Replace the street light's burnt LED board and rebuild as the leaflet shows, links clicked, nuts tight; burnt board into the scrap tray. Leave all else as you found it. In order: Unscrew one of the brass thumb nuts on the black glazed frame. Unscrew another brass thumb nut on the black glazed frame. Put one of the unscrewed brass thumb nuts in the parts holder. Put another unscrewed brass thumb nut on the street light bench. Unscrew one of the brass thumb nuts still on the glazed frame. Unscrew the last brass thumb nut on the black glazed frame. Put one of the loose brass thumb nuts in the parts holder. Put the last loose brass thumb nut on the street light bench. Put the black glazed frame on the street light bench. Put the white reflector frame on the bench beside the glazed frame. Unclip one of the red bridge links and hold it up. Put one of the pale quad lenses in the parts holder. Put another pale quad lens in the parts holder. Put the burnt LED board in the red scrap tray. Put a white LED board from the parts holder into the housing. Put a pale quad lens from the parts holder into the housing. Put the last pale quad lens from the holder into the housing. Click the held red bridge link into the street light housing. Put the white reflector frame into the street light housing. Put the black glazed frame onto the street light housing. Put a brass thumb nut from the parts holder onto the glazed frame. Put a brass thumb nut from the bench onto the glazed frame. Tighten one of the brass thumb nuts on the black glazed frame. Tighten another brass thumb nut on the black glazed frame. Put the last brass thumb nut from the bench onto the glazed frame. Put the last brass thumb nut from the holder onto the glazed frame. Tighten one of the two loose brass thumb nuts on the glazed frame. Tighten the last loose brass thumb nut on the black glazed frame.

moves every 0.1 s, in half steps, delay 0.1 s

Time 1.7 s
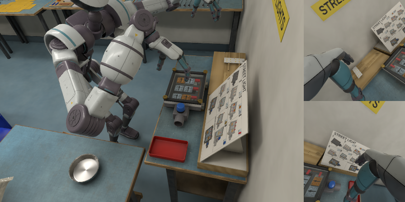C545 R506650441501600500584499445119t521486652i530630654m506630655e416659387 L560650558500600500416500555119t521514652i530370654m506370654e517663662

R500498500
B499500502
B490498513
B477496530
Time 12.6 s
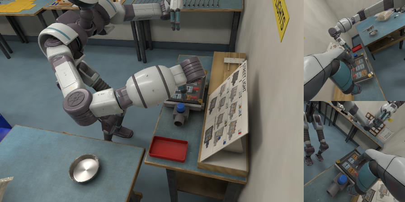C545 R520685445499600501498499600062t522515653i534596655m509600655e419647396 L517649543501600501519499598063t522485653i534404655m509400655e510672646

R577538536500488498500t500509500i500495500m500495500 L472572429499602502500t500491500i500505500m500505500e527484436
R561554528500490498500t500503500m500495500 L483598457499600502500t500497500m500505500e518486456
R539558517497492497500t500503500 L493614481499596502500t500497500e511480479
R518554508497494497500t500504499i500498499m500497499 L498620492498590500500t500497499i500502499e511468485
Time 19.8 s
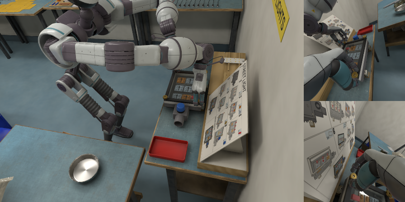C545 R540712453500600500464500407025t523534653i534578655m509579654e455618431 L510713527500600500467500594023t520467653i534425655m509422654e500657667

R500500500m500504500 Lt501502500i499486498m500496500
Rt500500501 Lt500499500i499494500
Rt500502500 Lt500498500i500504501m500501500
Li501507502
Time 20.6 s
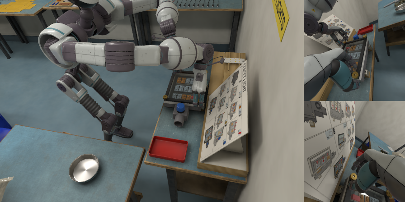C545 R540712453500600500464500407041t521528653i533588655m509589655e455618431 L511713527500600500467500594042t521472653i534408655m509412654e501657667

R502498501
R504498501 Li500508499
hold
R500500502 Li500508498
hold
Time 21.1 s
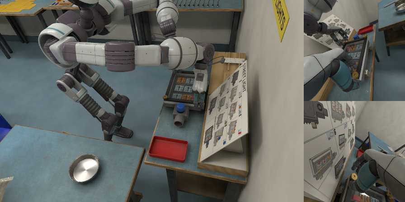C545 R541712453500600500464500407040t522528653i533588655m509589655e456618432 L511713527501600500467500594041t521473653i533410655m509412654e501657667

Li501508498
hold
R498498499 L496500499i501509498
R493498487 L499498488i500509498
R487498474 L500498475
R485500475 L496496474
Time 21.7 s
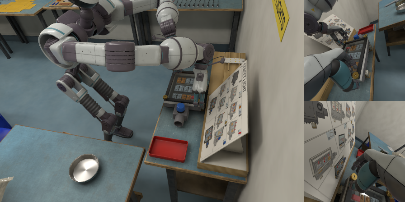C545 R540711453500600500464500407040t522528653i533588655m509589655e455618431 L512714527501600500466500594040t521473653i534413654m509412654e501658666

R484500485 L490496478i500502500
R482500492 L491498482498502500500t502495500i500496501
R482502492t498508500 L491500482t503492499i500494501
R484502485t498510499 L493498479t503490499i500494501
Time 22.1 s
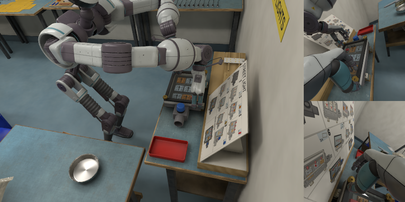C545 R537711450500600500464500407047t523521654i533588655m509589655e453617428 L511713523500600500467500594044t519480654i534418653m509412654e504658662

R485502483500500500500t499512499 L496498476t502487499
R489502480t501513499 L502500477t501486498
R494500477t504513499 L509500479t499486498
R502500477t506511499 L514500482t496489498
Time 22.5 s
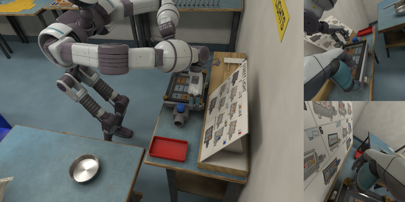C545 R534711448500600500464501407044t516525654i533588655m509589655e450616425 L509713519500600500467500595042t525475654i534412654m509412654e506659659

R507500480t507507499 L517500487
R510502483 L519500493t495498500
R513500484t506499500 L520500497t497502500
R518500489t504496500 L519500501t497504501
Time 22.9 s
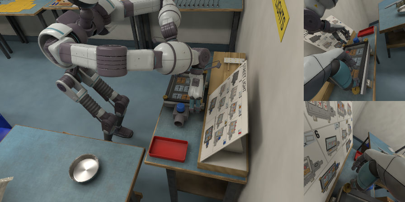C545 R535711444500600501464501407032t521536652i533588655m509589655e449617423 L512713516500600500467500595032t522464652i534412654m509412654e507660656

R519500495t500494501 L518502506t498506501
R518500500t497494501 L514500513t499507501
R517500504t497492502 L510500516t499508501
R515500511t497492501 L507502519t499509501
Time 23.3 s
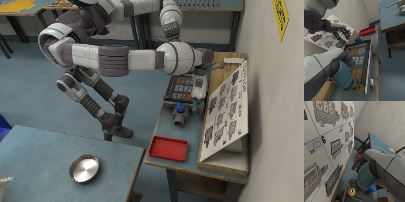C545 R538711442500600500464500407034t524534652i533588655m509589655e451618425 L515713517500600500468500595033t521466652i534412654m509412654e507659657

R515500517t498492501 L501502522t499511501
R510500522t499490501 L495502522t500512502
R504500524t498488501 L491502521t501514502
R498502523t496487501 L486504518t504514502
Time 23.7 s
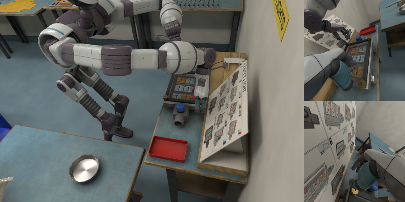C545 R541711443500600500464500407034t523534652i533588655m509589655e453618428 L517713520500600500468500595033t518465652i534412654m509412654e505659660

R493502522t494489501 L481502513t505512502
R490500519t493491501 L479500507t507507501
R487500514t493497500 L482498502t507502501
R486500510t494501500e498490500 L483500498t506498500e501492498
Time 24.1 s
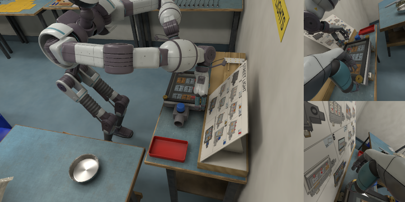C545 R541711448500600500464500407048t523520654i533588655m509589655e454618429 L514713524500600500468500595049t519481654i534412654m509412654e503659663

R485500506t495505499 L484500494t503495500e503494497
R484500504t498507499 L486500493t502493499
R484500500t499508499 L487500491t501491499
R484500496t500509499 L490498486t501490499
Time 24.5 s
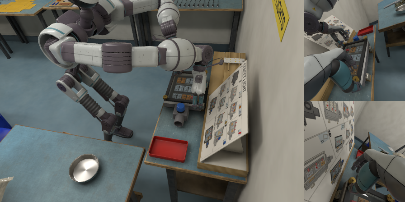C545 R539711450501600500464500407050t518519654i533588655m509589655e453617428 L511713523500600500468501595049t523482654i534412654m509412654e503658663

R485500489t501510499 L491498482t500489499
R486500485t502511499 L495498481t500488498
R487500483t503512499 L501500479t499487498
R493500479t504513499 L507500480t497488498
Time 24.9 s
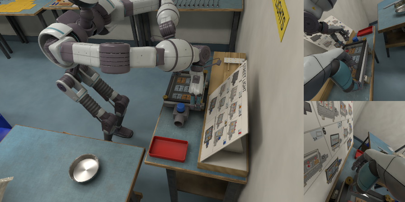C545 R535711449500600500464500407047t517522653i533588655m509589655e451616426 L509713521500600500468500595045t525478654i534412654m509412654e505659660

R499502478t506512499 L512500483t496490499
R504502476t507509499 L517500485t495494499
R509502479t508505499 L520502491t494497499
R513500484t507500500 L522502497t494501500
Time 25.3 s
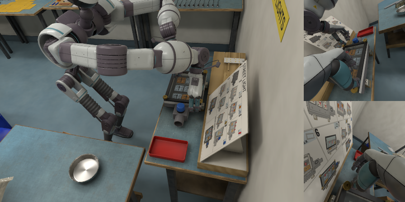C545 R534711446500600500464500407035t517533652i533588655m509589655e449616424 L510713517500600500468500595034t525467652i534412654m509412654e507660657

R516500490t505497501 L521500501t496503500
R517500494t499494501 L518500506t498505501
R518500498t498492501 L515500511t498507501
R519500503t497491501 L512502516t499508502
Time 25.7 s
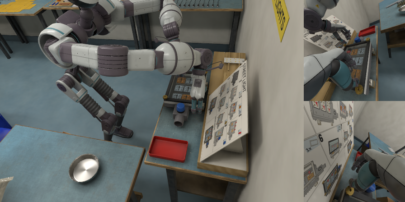C545 R536711443500600500464500407033t524535652i533588655m509589655e450617425 L514713516500600500468500595032t520465652i534412654m509412654e507660656

R519500510t498491502 L509502518t500509502
R514500515t498491502 L503502520t500510502
R511500520t499489502 L497502521t500512502
R506502523t498487501 L491504521t502513502
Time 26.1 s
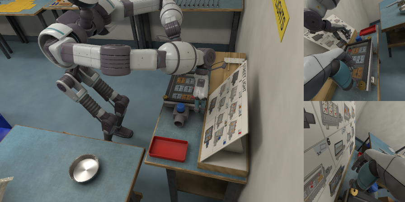C545 R540711442500600500464500407035t522534652i533588655m509589655e452618427 L517713519500600500468500595033t519465652i534412654m509412654e506659659

R500502525t496487501 L486504520t503514501
R495502522t494489501 L483502515t505512501
R490500519t493493500 L481500507t507507500e496492507
R487500514 L482498502t507502500
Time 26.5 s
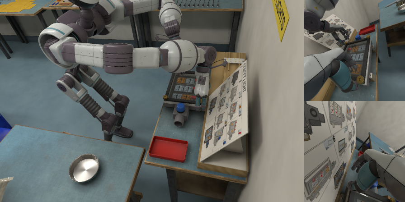C545 R542711447500600500464500407046t524522654i533588655m509589655e454618429 L516713523500600500468500595045t517478653i534412654m509412654e503659663

R486500510t494502499 L481498499t506498500
R485502506t497505499 L483500496t504495500
R486500503t498507499 L486500493t503493500
R485500499t499509499 L489500490t502491500
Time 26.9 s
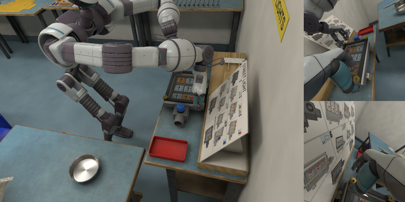C545 R539711449501600500464500407050t519518654i533588655m509589655e453618428 L512713523500600500468501595050t522482654i534412654m509412654e503658663

R483500498t499510499 L491500488t500490500
R484500492t500511499 L492498483t499489499
R484500487t501512499 L493498481t498488499
R487500483t503512499 L499500480t498488498
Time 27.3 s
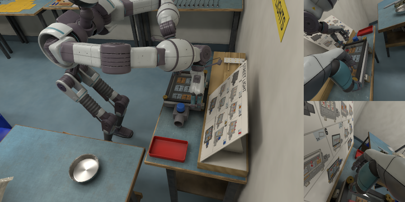C545 R536711450500600500464500407047t518521653i533588655m509589655e452617427 L510713522500600500467500595046t525479654i534412654m509412654e504659661

R493500479t504513499 L505500480t497488498
R499500478t506511499 L512500481t496490498
R503500479t507509499 L517500484t494493499
R507500480t508505500 L520500489t494497499
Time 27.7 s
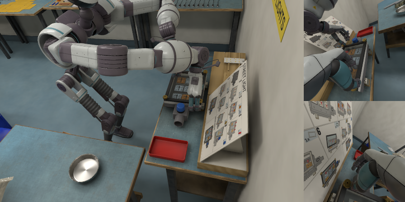C545 R534711447500600500464500407039t516529653i533588655m509589655e449617424 L509713518500600500467500595037t526470653i534412654m509412654e506660658

R512500483t507501500 L521500495t494500500
R515500486t506497501 L521502501t495503500
R517500492t501494501 L519502503t498505501
R518500498t498493501 L516500508t498507501
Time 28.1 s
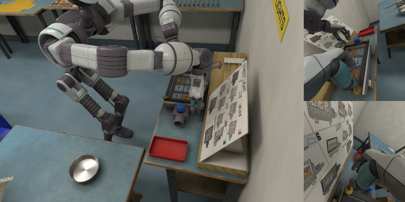C545 R535711443500600501464501407032t524536652i533588655m509589655e449617424 L513713516500600500468500595032t520464652i534412654m509412654e507660656

R519500501t497492501 L514500513t499508501
R518500508t497491501e515500517 L511502518t499509501
R516500513t497491501e513496517 L505502521t500510501
R513500517t497491501 L499502523t500512501
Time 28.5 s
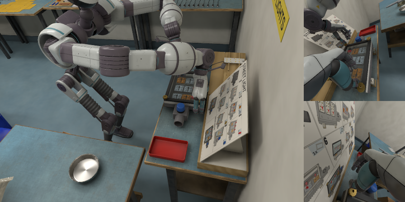C545 R539711442500600501464501407036t523532653i533588655m509589655e451618426 L516713518500600500468500595033t519465652i534412654m509412654e506659658

R507500521t497490501 L493502522t501513502
R502500524t496489501 L488502519t503514502
R496502524t495488501 L483502516t505512502e491492515
R491502521t494490501 L482500509t507507501
